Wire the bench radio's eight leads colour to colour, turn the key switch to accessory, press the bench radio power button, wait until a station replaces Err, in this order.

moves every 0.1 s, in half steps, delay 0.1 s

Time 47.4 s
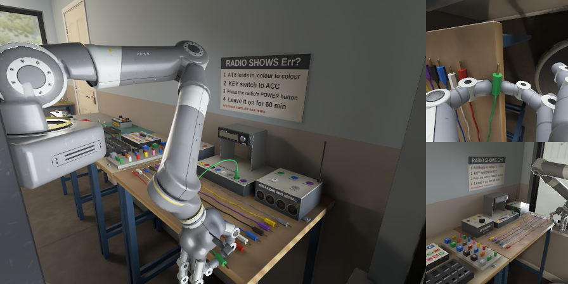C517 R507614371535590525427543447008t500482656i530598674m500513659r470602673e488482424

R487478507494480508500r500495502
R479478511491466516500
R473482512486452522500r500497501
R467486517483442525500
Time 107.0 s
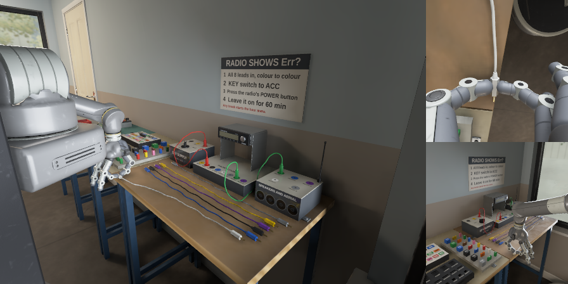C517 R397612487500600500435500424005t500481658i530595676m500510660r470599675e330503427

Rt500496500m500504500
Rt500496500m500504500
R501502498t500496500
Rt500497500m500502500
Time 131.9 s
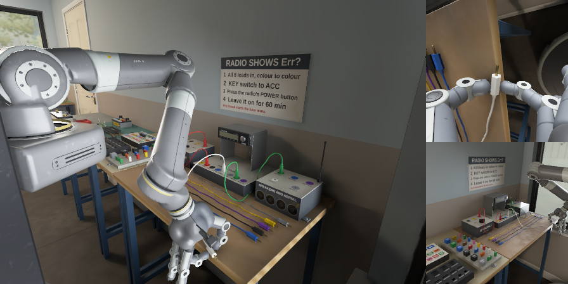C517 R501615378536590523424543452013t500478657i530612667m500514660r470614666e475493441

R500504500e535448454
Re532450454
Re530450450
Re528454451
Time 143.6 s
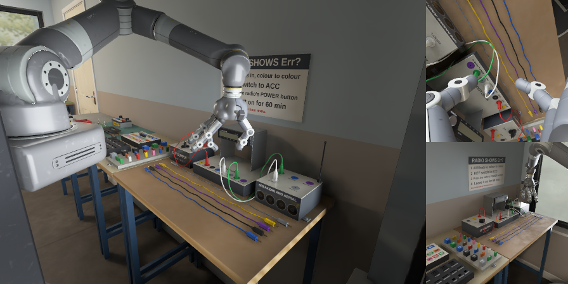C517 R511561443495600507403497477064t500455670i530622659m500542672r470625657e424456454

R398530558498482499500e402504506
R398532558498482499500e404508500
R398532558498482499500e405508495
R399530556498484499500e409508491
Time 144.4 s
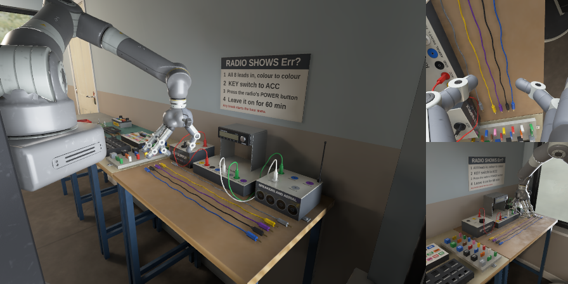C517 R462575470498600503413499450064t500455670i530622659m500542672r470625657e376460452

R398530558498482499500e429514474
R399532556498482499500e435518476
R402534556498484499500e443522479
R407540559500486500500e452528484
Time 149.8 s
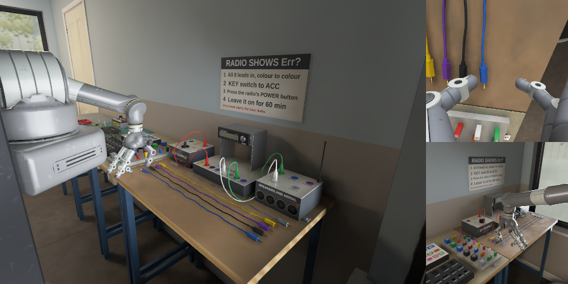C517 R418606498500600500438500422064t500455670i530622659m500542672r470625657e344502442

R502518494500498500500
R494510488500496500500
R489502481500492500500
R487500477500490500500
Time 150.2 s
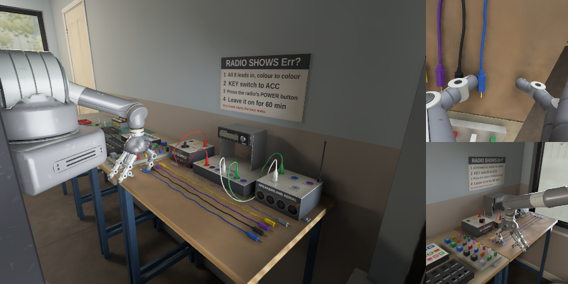C517 R418609495500600500442500419064t500455670i530622659m500542672r470625657e343504442

R490500480500492500500
R498498493500496500500
R504496505500498500500
hold
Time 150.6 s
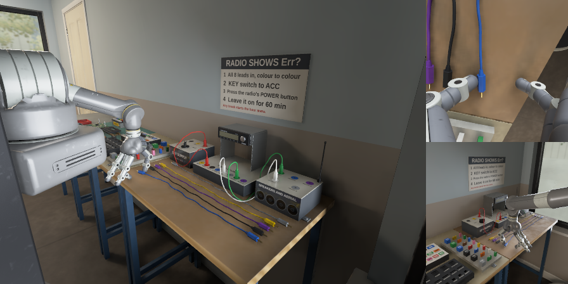C517 R417609492500600500446500416064t500455670i530622659m500542672r470625657e341504440

hold
hold
R503500502500498500500t500504495i500503498m500495493
R504500505t500505492
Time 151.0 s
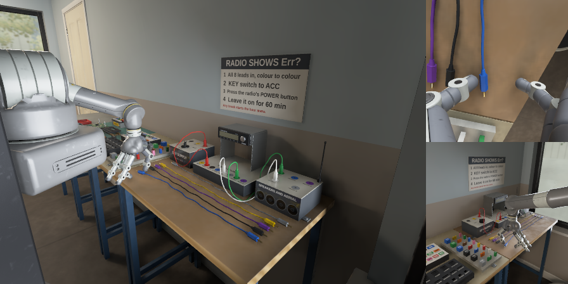C517 R417609493500600500447500415063t500456670i530622659m500542672r470625657e341504441

R504500505500496500500m500496492
R504500505500496500500t500502495m500496494
R504504505t500501497m500496495
R504508505500498500500t500501497m500495497
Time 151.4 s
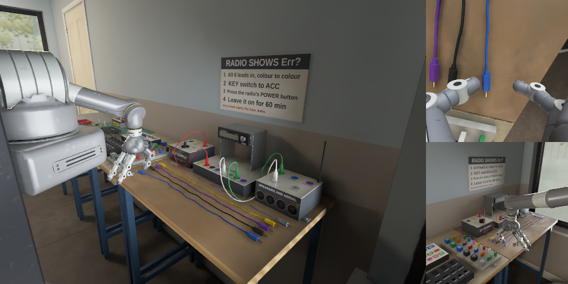C517 R418609494500600500449500414050t500461661i530624657m500535662r470625657e342504441

R504508505t500501497m500496499
R502508504t500503498m500495500
R502508504t500504500m500495500
R504508505m500495500
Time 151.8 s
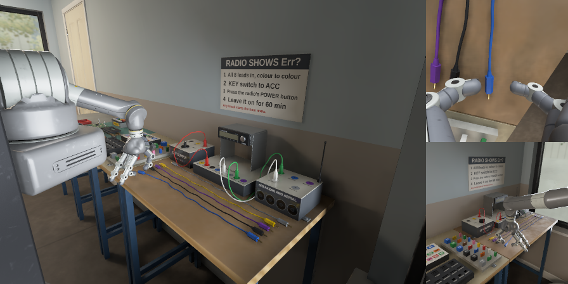C517 R418611495500600500449500414043t500464657i530625657m500530660r470625657e343505442

R504508505t500503500m500495500
R504506505t500505500m500495500
R502504504t500506500m500495500
R502504504m500495500
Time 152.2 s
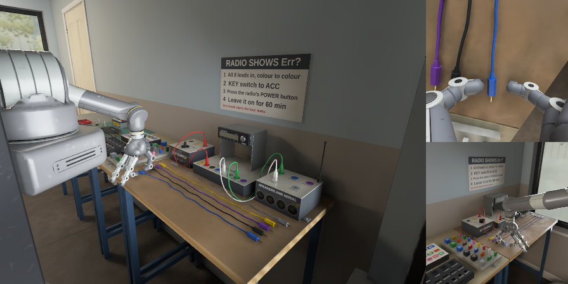C517 R419612496500600500449500414034t500467658i530625657m500524660r470625657e344506443

R504504505t500504500m500495500
Rt500504500m500495500
R503502502t500504500m500495500
R503500502t500504500m500495500
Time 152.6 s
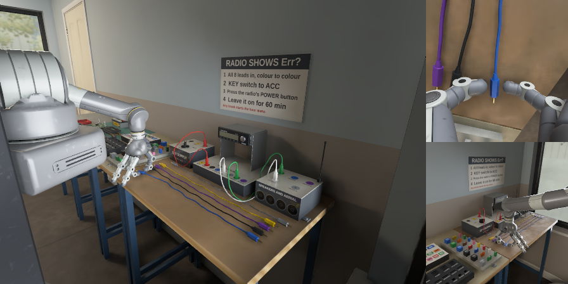C517 R420613497500600500449500414023t500473658i530625657m500519660r470625657e345507444

R503500502t500505500m500495500
R502502504t500505500m500495500
Rt500505500m500495500
Rt500505500m500495500
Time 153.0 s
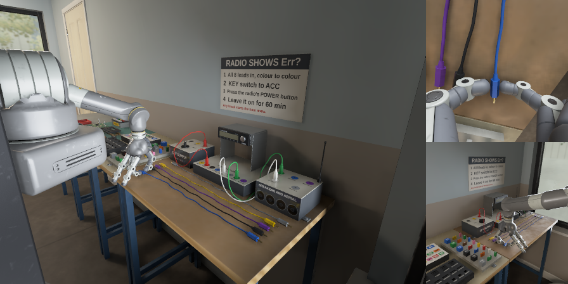C517 R420613498500600500449500414011t500478658i530625657m500512660r470625657e346507444

Rt500501499m500499499
R500502500t500502498i500496503m500496497r500496503
Ri500493506r500493506
R498498496t500503498i500493506m500494497r500493506
R495494494i500493505r500492506
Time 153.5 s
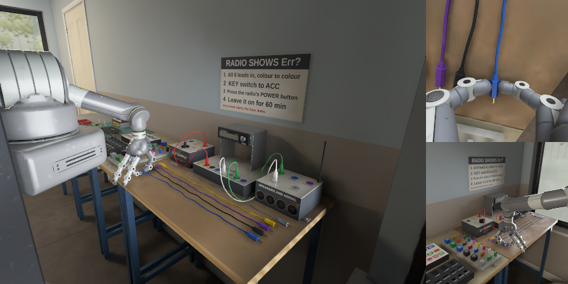C517 R420613498500600500449500414009t500479658i530620661m500511660r470620661e346506444

R482488484500504500500i500492506m500495498r500493505
R465484473500508500500t500503499i500492505m500497499r500494504e467488470
R439484461500512500500t500504499i500494504m500496499r500492505
R421490452500516500500t500505499i500493505m500495498r500492505
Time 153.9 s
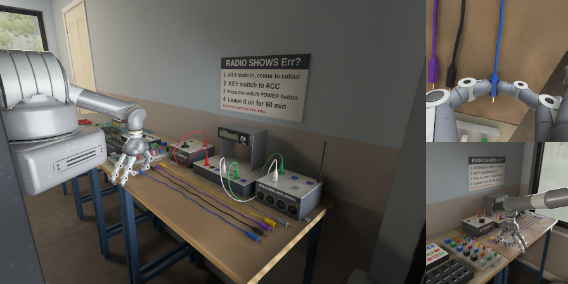C517 R414610493500600500446500416006t500480657i530611667m500509659r470612667e338503437

R426498451500514500500i500493504m500493497r500492505
R446506459499512502500t500505498i500492505m500492496r500492505
R477516475i500492504r500492504e485504481
R497518490t500505498i500492504r500493503
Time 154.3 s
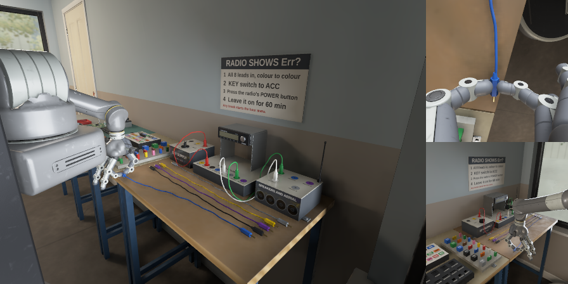C517 R400611484500600501437500422005t500481658i530603672m500510660r470602673e330500428

R502512497r500495502
hold
Ri500498501m500492496r500498501
R500504500
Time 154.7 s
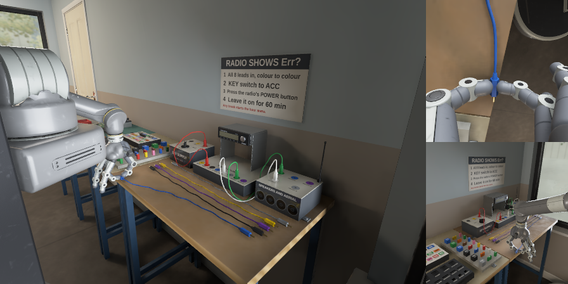C517 R400612483500600500437500422005t500481657i530596676m500509660r470596675e330501428

Rt500504499m500494497
Rt500501499i500501500m500498499r500501500
R498502499t500499500m500501500
Rt500498500m500502500
Rt500496500m500504500
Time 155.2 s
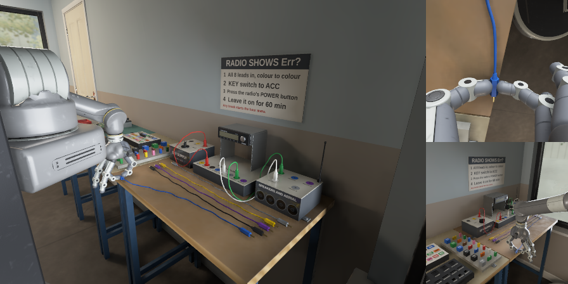C517 R400612483500600500437500422007t500480657i530597676m500510659r470597675e330501428

Rt500496500m500505500
R500502500t500496500
Rt500497500
Rt500500501i500508496m500504500r500508496
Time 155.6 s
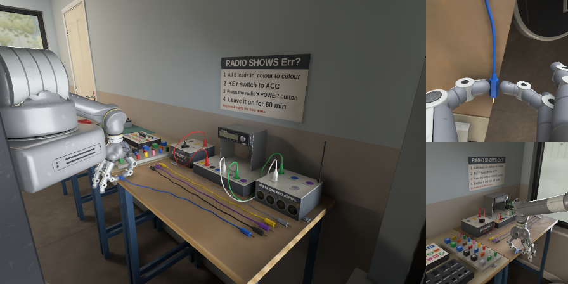C517 R400613483499600500437500422015t500476657i530597676m500515659r470597675e330501428

R500500500502500497500t500503500i500516491r500516490
R500502497505500494500i500516490r500520487
R498504496513500490500t500503500i500515490m500502501r500516489
R500506497522500484500i500513490r500511492
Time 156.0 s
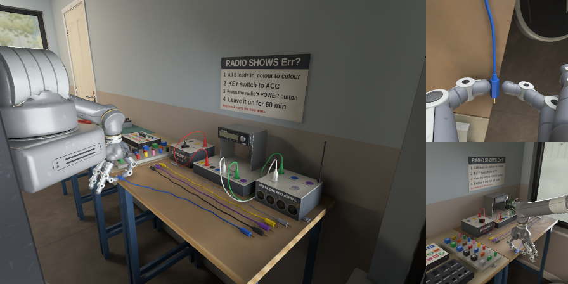C517 R400613483503600503437504422017t500478657i530612667m500518659r470613665e329502426

R501508496528500476500r500507495
R502510494531500473500e450560391
R504510495531500476500i500505496e462564395
R505508496526500479500e475556411
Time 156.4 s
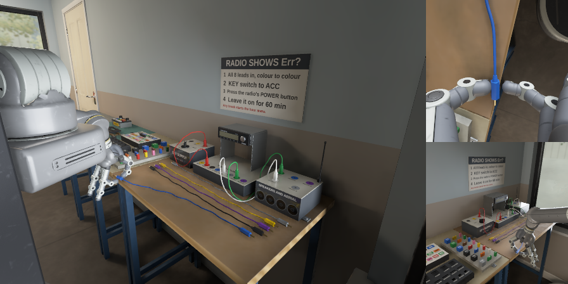C517 R401614483521594527441535427016t500479657i530620661m500519660r470623659e318514402

R504506498514500488500t500500502i500504497e489534449
Ri500500499
Ri500499501
Ri500501499
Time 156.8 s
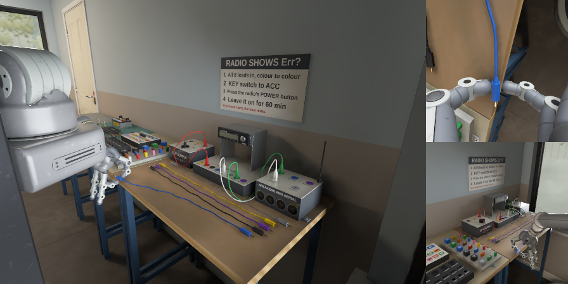C517 R401615483526591533443542429015t500480657i530621660m500519660r470623659e316518396

Rt500499501m500496500r500502498
Rm500495500
Rm500495500
Rm500495500
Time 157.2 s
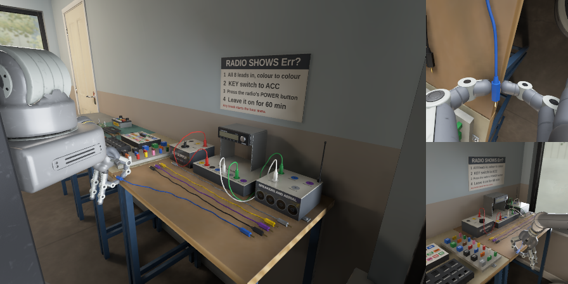C517 R401615483526591533443542429012t500480657i530622659m500515660r470624657e316518396

Rm500495500
Rt500500501m500498499
Rt500503499i500500499m500495497r500496503
Rt500505498i500496503m500492495r500493506
R503502500t500506498i500493506m500491495r500493506
